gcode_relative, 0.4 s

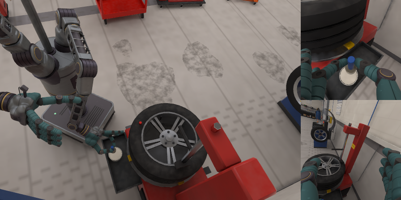R 544 -478 824, 96 24 -16, 28 -91 30, 202, tips 0 -119 232, 37 116 235, 0 116 235, -37 116 235. L 644 -340 111, 81 3 -59, 3 -100 -1, 18, tips 0 25 231, 37 -140 226, 0 -21 233, -37 -125 233. Camera 976 -725 1685, -13 50 -86, 91 40 10

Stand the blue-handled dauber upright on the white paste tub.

T2 G91 G1 X7.5 Y6.7 Z-77.1 A0.0 B0.0 C0.0 S3.0
